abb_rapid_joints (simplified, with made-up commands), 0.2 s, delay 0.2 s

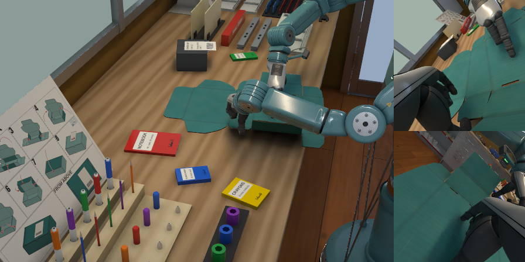R joints 69 25 -88 83 89 -45 -36, 464 -13 13, 0 2 -100, 10 100 2, 74, tips 15 -16 121, 15 102 125, 6 43 75. L joints 44 22 -26 70 69 -66 -52, 575 153 36, 9 -16 -98, -46 87 -19, 31, tips 15 -15 108, 16 -78 108, 6 -44 74. Torso joints 349. Base. Camera 471 1474 879, 14 -82 -55, -99 -17 1
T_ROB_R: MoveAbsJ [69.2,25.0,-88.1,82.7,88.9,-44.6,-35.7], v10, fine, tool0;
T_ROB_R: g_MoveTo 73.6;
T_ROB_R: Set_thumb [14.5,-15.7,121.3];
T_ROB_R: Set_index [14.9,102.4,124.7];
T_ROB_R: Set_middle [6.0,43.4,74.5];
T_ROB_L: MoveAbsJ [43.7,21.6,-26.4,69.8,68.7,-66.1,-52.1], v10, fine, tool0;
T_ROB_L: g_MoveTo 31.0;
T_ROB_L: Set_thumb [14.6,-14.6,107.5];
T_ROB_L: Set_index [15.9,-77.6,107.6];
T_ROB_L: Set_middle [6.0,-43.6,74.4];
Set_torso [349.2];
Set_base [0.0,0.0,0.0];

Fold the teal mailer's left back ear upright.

T_ROB_R: MoveAbsJ [68.1,24.5,-88.4,80.9,89.2,-44.4,-37.5], v50, fine, tool0;
T_ROB_R: g_MoveTo 58.7;
T_ROB_R: Set_thumb [12.7,-7.2,123.4];
T_ROB_R: Set_index [15.4,90.3,127.1];
T_ROB_R: Set_middle [6.6,43.2,75.0];
T_ROB_L: MoveAbsJ [46.1,17.7,-29.3,73.4,64.0,-66.6,-43.3], v200, fine, tool0;
T_ROB_L: g_MoveTo 28.0;
T_ROB_L: Set_thumb [18.8,-17.7,106.3];
T_ROB_L: Set_index [15.7,-77.7,107.7];
T_ROB_L: Set_middle [5.7,-43.6,74.7];
Set_torso [348.3];
Set_base [-0.1,-0.1,0.0];
